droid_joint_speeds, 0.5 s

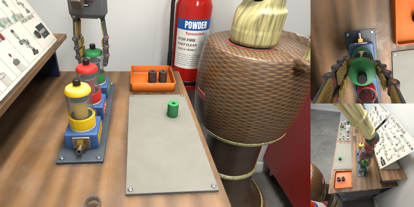R joints 0 11 33 94 0 41 106, 570 1 986, 1 0 -100, -96 27 -1, 52. Torso joints 267. Camera 580 672 1242, -25 -81 -53, -96 27 3

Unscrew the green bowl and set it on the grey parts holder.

[0.01, 0.00, 0.00, 0.00, 0.00, 0.00, -2.07, 0.69, 0.000]
